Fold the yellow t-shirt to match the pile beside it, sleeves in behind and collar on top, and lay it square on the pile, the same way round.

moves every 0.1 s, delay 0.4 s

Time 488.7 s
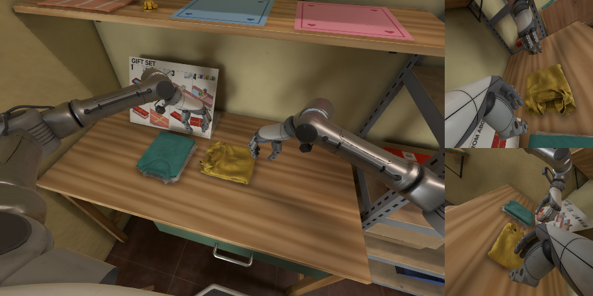C549 R537637362500600501406500534032t515527634i525575636m506574635r489575631e619591289 L475634393500600500402500478032t515473634i525425635m507425635r489425631e391579325 E516549

L503499497500501501500t500499500i500501500m500503500r500503500
L511500493499503504500t501495500i500505500m500505500r500505500
L518500490499506507500t501492500i500508500r500505500
L521500489499507508500t500497500i500504500m500505500r500505500
L520502488498508507500t500498500i500504500m500505500r500504500
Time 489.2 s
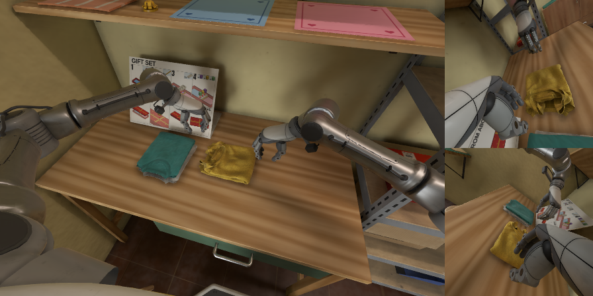C549 R540637361500600500406500534032t515527634i525575636m506574635r489575631e621591288 L474634393500600500403500477032t515473634i525425635m507425635r489425631e391578324 E516549

L519502488498508507500t500498500i500503500
L519503488498507507500
L519504488499507507500t500497500
L519506488499507507500t500497500i500501500m500502500
L518508488498507508500t500501500i500499500m500501500
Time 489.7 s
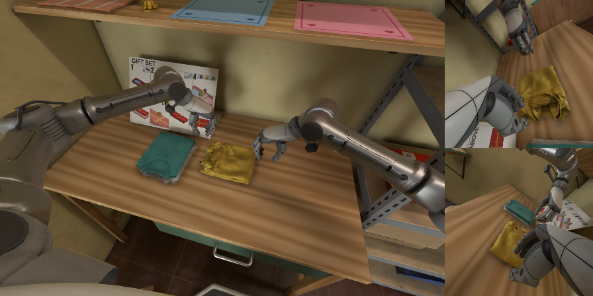C549 R540637361500600500406500534032t515527634i525575636m506574635r489575631e620591288 L481635389490599498401490487020t516468634i525431635m507432635r489432631e397578329 E516549

L517509489498507508500t500501500e526500512
L516511489499508507500t500500501i500500501m500499500e525500511
L514512489499508507500i500501500
L512514490499507507500t500499500i500501500
L510516491498507507500
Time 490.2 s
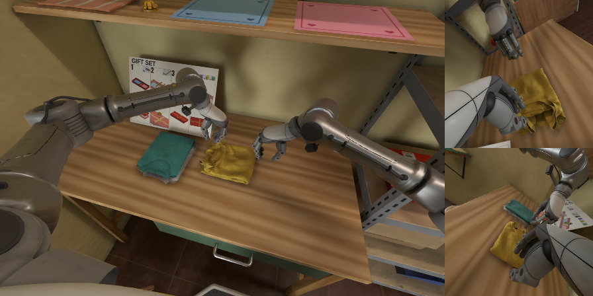C549 R540637361500600500406500534032t515527634i525575636m506574635r489575631e620591288 L491639383476597497403476500014t516464634i525434635m507435635r489433631e408579335 E516549

L508518493498507507500
L505518494499506506500
L501518497
L498517498500501501500
L495514500
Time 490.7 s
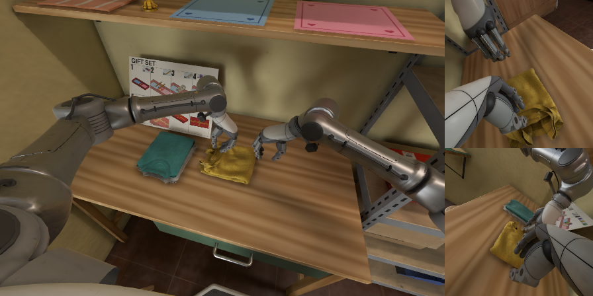C549 R540637361500600500406500534032t515527634i525575636m506574635r489575631e620591288 L497646379464593498408464514014t516465634i525435635m507434635r489433631e419580340 E516549

L494510501
L492505501
L490502501
L488500502
L486500503
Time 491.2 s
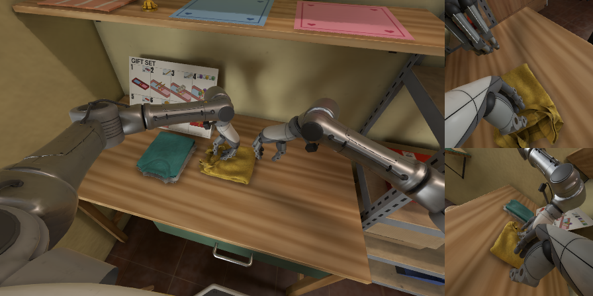C549 R540637361500600500406500534032t515527634i525575636m506574635r489575631e620591288 L497655378458591498411459520014t516465634i525434635m507434635r489433631e424584340 E516549

L485499504
L485500504
L485501503
L485501503
L486501503
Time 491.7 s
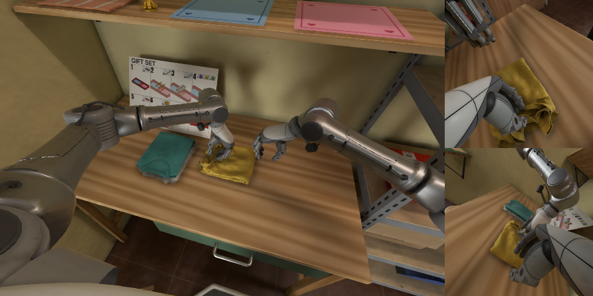C549 R540637361500600500406500534032t515527634i525575636m506574635r489575631e620591288 L492657379458591498411460520014t516465634i525434635m507434635r489433631e421584338 E516549

L485501503
L485502503
L485501503
L487499503
L488497503
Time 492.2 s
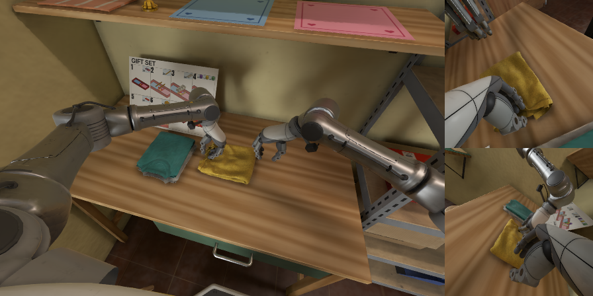C549 R540637361500600500406500534032t515527634i525575636m506574635r489575631e620591288 L484658381459591499411460520014t516465634i525434635m507434635r489433631e416584337 E516549

L490493502
L492488501
L495481500
L498475499
L501470499
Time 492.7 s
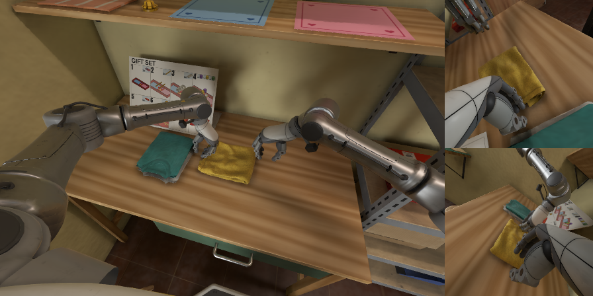C549 R540637361500600500406500534032t515527634i525575636m506574635r489575631e621591288 L477658383459591499411460520014t516465634i525434635m507434635r489433631e412583336 E516549

L503468498e500482506
L504469498
L504473498
L503480498
L503487498
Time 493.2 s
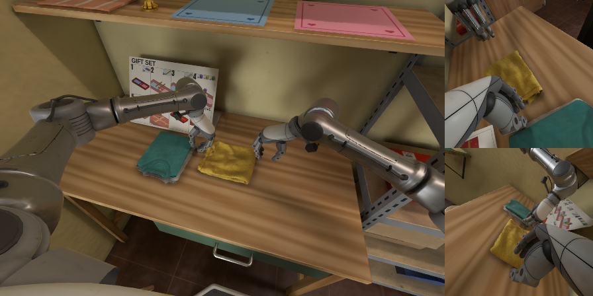C549 R540637361500600500406500534032t515527634i525575636m506574635r489575631e621591288 L474648384459591499411460520014t516465634i525434635m507434635r489433631e408578336 E516549

L502494498
hold
L500499499
hold
L503499499
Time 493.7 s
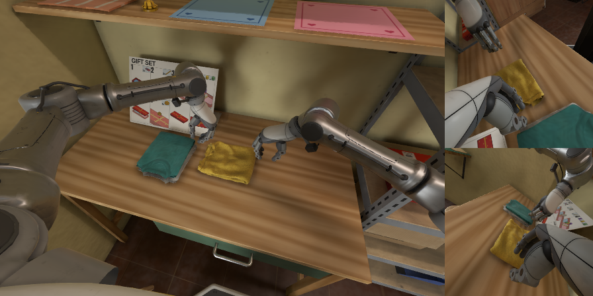C549 R540637361500600500406500534032t515527634i525575636m506574635r489575631e621591288 L476637383459591499411460520014t516465634i525434635m507434635r489433631e407571337 E516549

L511501500
L518502500
L521504501
L520505501
L519507501
L517508501
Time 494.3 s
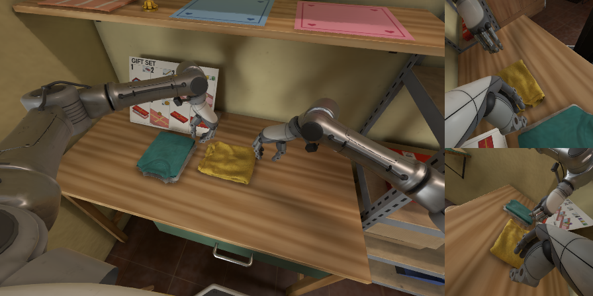C549 R540637361500600500406500534032t515527634i525575636m506574635r489575631e621591288 L478637384459591498411460520014t516465634i525434635m507434635r489433631e409571338 E516549

L516511501
L514513501
L512516501
L510517502
L507518502
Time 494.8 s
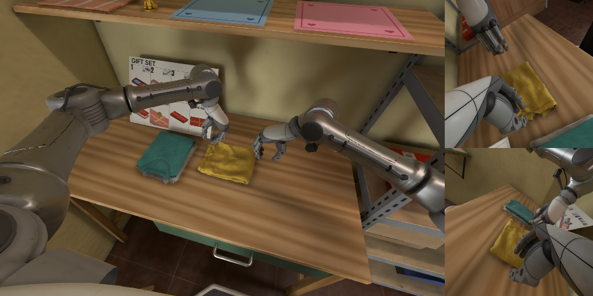C549 R540637361500600500406500534032t515527634i525575636m506574635r489575631e620591288 L488640385458591498411460520014t516465634i525434635m507434635r489433631e418575341 E516549

L504518501
L501518500
L500516500
L498512501
L495508502
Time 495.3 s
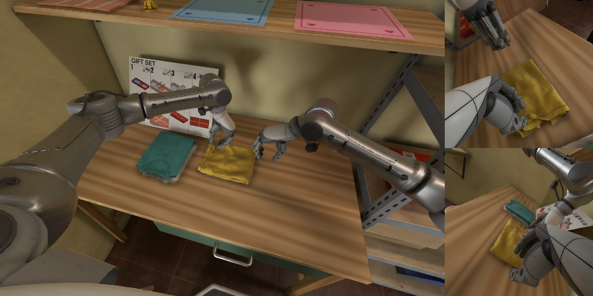C549 R540637361500600500406500534032t515527634i525575636m506574635r489575631e620591288 L493648386458591498411460520014t516465634i525434635m507434635r489433631e425579342 E516549

L492504503
L490502504
L489501505
L488501506
L488501506
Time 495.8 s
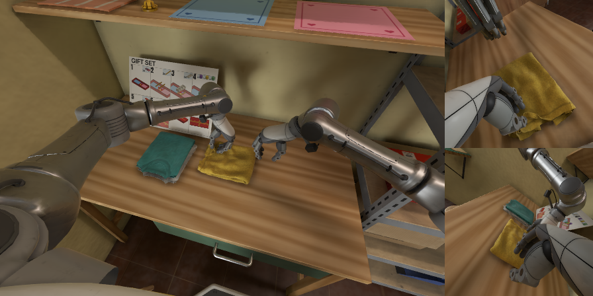C549 R540637361500600500406500534032t515527634i525575636m506574635r489575631e620591288 L493657388458591498411460520014t516465634i525434635m507434635r489433631e427583341 E516549

L487501506
L487501506
L487501506
L488500505
L489499505
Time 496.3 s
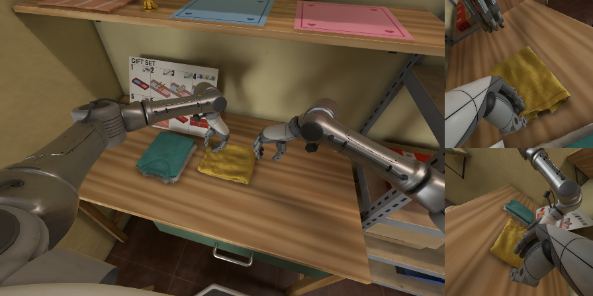C549 R540637361500600500406500534032t515527634i525575636m506574635r489575631e620591288 L487658391459591498411460520014t516465634i525434635m507434635r489433631e425583340 E516549

L490497504
L491494503
L493491502
L495486500e498490503
L496481497
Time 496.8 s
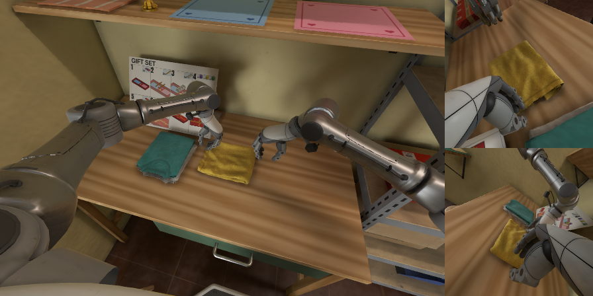C549 R540637361500600500406500534032t515527634i525575636m506574635r489575631e620591288 L481659394459591498411460520014t516465634i525434635m507434635r489433631e423583340 E516549

L497475495
L499471491
L500469490
L501471489
L502475489
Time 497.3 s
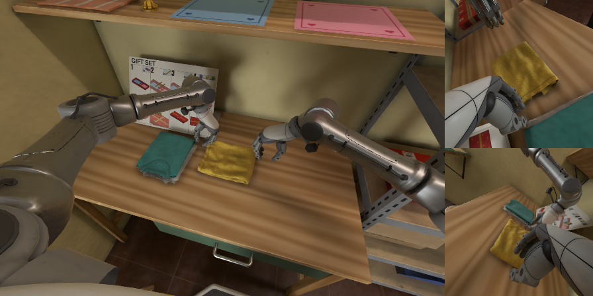C549 R540637361500600500406500534032t515527634i525575636m506574635r489575631e621591288 L477655395459591499411460520014t516465634i525434635m507434635r489433631e420579340 E516549

L502480490
L501487493
L500494496
hold
hold
